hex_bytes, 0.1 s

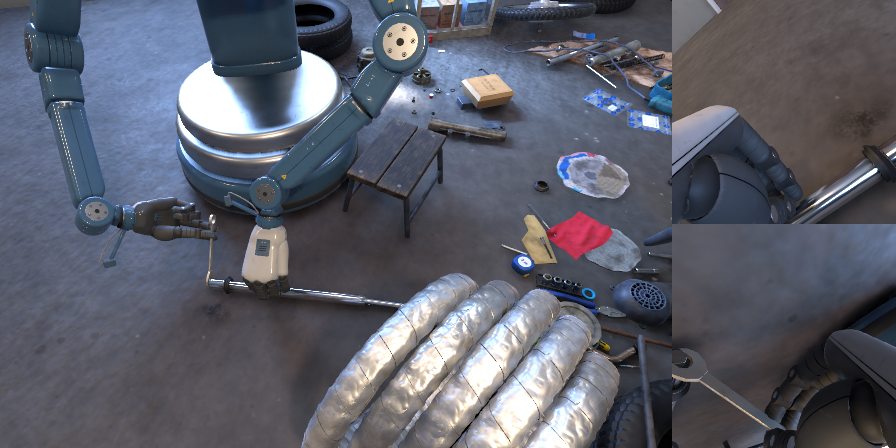R -372 873 707, 99 12 -12, 0 69 73, 6, tips 21 50 177, 34 78 178, 9 77 177, -14 61 79, -31 59 72. L -217 950 581, 0 100 2, 15 -2 99, 0, tips 18 -64 173, 31 -75 179, 5 -73 179, -17 -70 173, -39 -72 155. Camera 1002, -2 77 64, 100 3 0

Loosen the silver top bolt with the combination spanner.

80B7FF7FD800800800FFF8008008008008008008008008008008008008008008008047F7809800800800FFF800800800800800800800800800800800800800800800
